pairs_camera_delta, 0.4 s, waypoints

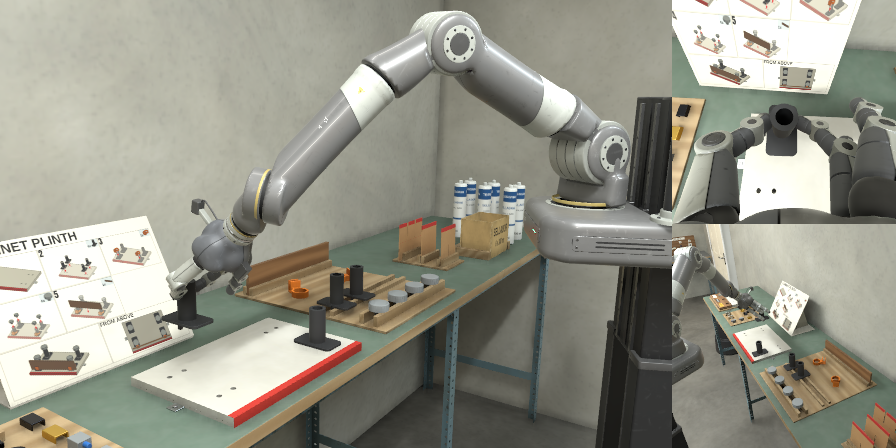R -277 120 1178, -60 60 54, 57 -17 81, 27, tips 0 -27 175, 30 94 177, 0 24 177, -30 94 176. Base. Camera 535, 1 -98 -20

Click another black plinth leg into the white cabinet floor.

position x=-17 y=+65 z=-9 rotation rx=-0.3 ry=-0.4 rz=-0.2 grip=-15 thumb thumb_x=+0 thumb_y=+33 thumb_z=-15 index index_x=+0 index_y=+0 index_z=+0 middle middle_x=+0 middle_y=-49 middle_z=-29 ring ring_x=+0 ring_y=+0 ring_z=+0 | base forward=+1 left=+0 turn_left=+0.0
